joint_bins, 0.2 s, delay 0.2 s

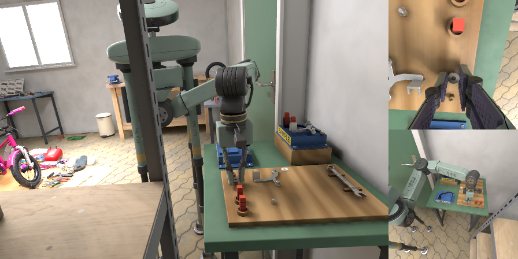R joints -81 110 83 105 69 91 -22, 653 197 864, 0 0 -100, -7 -100 0, 17. Torso joints 543. Base. Camera 1189 61 1177, -95 7 -31, 10 99 -9

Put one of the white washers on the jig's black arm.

109 128 115 139 123 134 147 28 128 128 128 128
